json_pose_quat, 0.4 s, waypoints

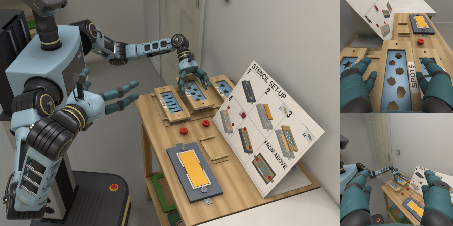R 334 -306 471, 28 96 -7, 96 -28 -2, 112, tips 19 -66 131, 19 66 131, -19 66 131, -19 -66 131. L 531 240 82, 36 -74 -56, -90 -43 -1, 106, tips 19 61 131, 19 -61 131, -19 -51 134, -19 52 133. Base. Camera 552 -961 952, -8 76 -65, 99 11 0
{"right": {"position": [0.334, -0.306, 0.471], "rotation": [0.415, -0.591, -0.432, -0.541], "gripper": 0.112, "thumb": [0.019, -0.066, 0.131], "index": [0.019, 0.066, 0.131], "middle": [-0.019, 0.066, 0.131], "ring": [-0.019, -0.066, 0.131]}, "left": {"position": [0.531, 0.240, 0.082], "rotation": [0.247, 0.748, -0.471, 0.397], "gripper": 0.106, "thumb": [0.019, 0.061, 0.131], "index": [0.019, -0.061, 0.131], "middle": [-0.019, -0.051, 0.134], "ring": [-0.019, 0.052, 0.133]}, "base": [0.000, 0.000, 0.000]}

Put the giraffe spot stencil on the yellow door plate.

{"right": {"rotation": [0.414, -0.591, -0.432, -0.542]}, "left": {"position": [0.498, 0.143, 0.088], "rotation": [0.252, 0.744, -0.476, 0.396], "middle": [-0.019, -0.034, 0.134], "ring": [-0.019, 0.034, 0.134]}}
